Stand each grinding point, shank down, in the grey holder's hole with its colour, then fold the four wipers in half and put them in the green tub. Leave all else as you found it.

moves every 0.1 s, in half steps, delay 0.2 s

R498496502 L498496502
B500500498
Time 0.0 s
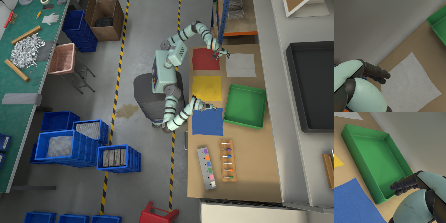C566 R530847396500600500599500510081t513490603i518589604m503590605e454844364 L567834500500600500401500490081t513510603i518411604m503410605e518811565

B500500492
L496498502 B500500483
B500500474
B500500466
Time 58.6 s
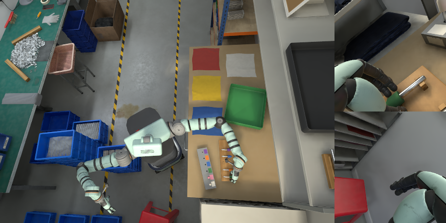C566 R358847235500600500547500412081t513490603i518589604m503590605e298844294 L565890278482598496502504600022t513478605i517444606m503443606e549847371

Lt500495500i500507500m500506500
Lt500500499i500501500m500504500
Lt501493498i500505498m500501499
Lt501487496i500508497m500502498
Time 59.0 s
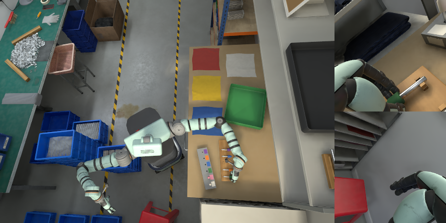C566 R358847235500600500547500412081t513490603i518589604m503590605e298844294 L565890278482598496502504600015t513476605i517449607m503448606e549847371

Lt501483495i500510496m500503497
Lt501485495
Lm501504498
hold
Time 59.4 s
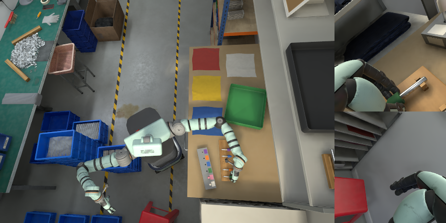C566 R358847235500600500547500412081t513490603i518589604m503590605e298844294 L565890278482598496502504600013t512475604i518449606m503448605e549848371

Lt502486496
hold
hold
L498492502
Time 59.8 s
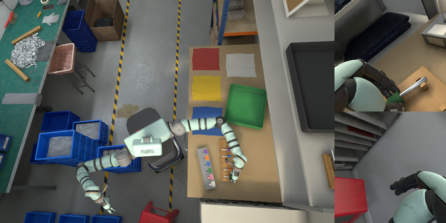C566 R358847235500600500547500412081t513490603i518589604m503590605e298844294 L565890278482598496502504600013t513474604i518449606m504448605e549848371

L498484502
L498472504498502498500
L496464504496502496500
L489462507494506494500
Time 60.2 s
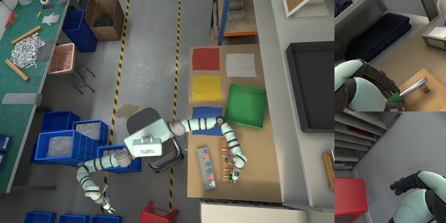C566 R358847235500600500547500412081t513490603i518589604m503590605e298844294 L565887278483598496503505600013t513474604i518449606m504448605e549846371

L481466511491512489500
L477474512485516485500
L475480514483518481500
L471480514483518481500
